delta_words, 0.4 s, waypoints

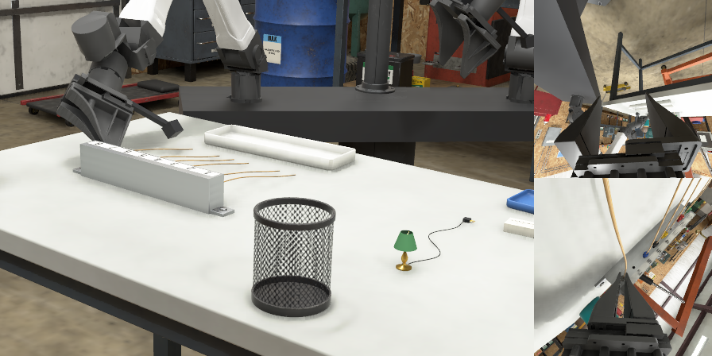R -218 360 1269, -5 42 -91, 50 -77 -38, 8. L 359 280 1645, -61 78 -11, 33 12 -93, 75. Camera 389, 1 30 96, 100 -3 0

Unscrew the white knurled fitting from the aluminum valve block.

R right 0 tipaway 8 tipleft 10 close 5 L right 0
